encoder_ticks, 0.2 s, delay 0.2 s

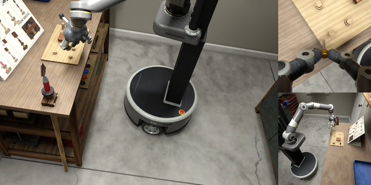R joints -79 49 -38 69 -16 79 142, 508 515 996, 31 -19 -93, -44 -90 4, 8, tips 0 -17 176, 30 95 176, 0 15 178, -30 95 176. Torso joints 725. Base. Camera 30 1438 1914, 7 -63 -77, -96 -25 12
1152,2603,1611,2830,1871,2951,3668,8,0,-17,176,30,95,176,0,15,178,-30,95,176,725,0,0,2048

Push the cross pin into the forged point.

1052,2680,1560,2699,1763,2986,3706,0,0,-6,171,30,95,176,0,-3,170,-30,95,176,725,0,0,2048
